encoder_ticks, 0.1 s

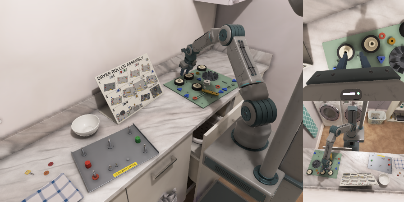R joints 32 46 11 81 -10 32 -5, 679 -285 88, 34 -12 -93, -25 -97 3, 38. Torso joints 606. Base. Camera -138 802 821, 60 -55 -59, -70 -72 -4
2416,2576,2172,2972,1939,2412,1991,38,606,0,0,2048

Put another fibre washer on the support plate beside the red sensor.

2446,2637,2165,2853,1951,2458,1979,38,606,0,0,2048
